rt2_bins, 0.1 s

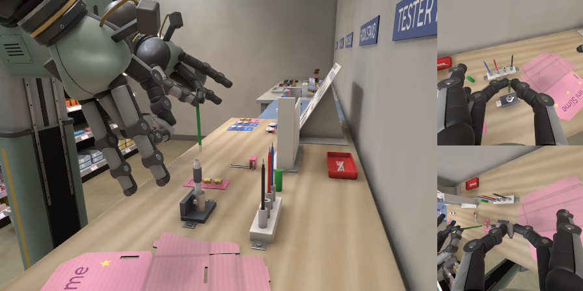R 617 -362 1053, 30 58 -76, 21 -82 -54, 6, tips 0 -12 144, 23 85 143, 0 12 146, -23 87 141. L 558 -163 1059, 76 -16 -63, -23 -97 -4, 0, tips 0 9 145, 23 -80 144, 0 -8 146, -23 -80 144. Camera 838 -689 1134, -39 88 -27, 92 40 -3

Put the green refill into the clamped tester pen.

0 128 128 128 128 128 128 255 128 128 128 128 128 128 128 128 128 128 128 128 128 128 128 128 128 128 255 128 131 130 128 128 128 128 125 130 128 128 128
